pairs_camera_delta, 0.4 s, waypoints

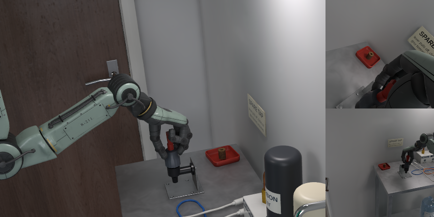R 23 120 1479, 12 91 39, 85 -30 43, 27, tips 19 33 149, 31 79 150, 8 79 149, -13 51 68. Camera 821, -12 -91 -39

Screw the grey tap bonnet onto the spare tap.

position x=+0 y=+0 z=+1 rotation rx=+3.2 ry=+24.8 rz=+10.2 grip=-15 thumb thumb_x=+4 thumb_y=+19 thumb_z=-5 index index_x=-2 index_y=-10 index_z=-3 middle middle_x=+0 middle_y=-9 middle_z=-3 ring ring_x=+0 ring_y=+1 ring_z=+0
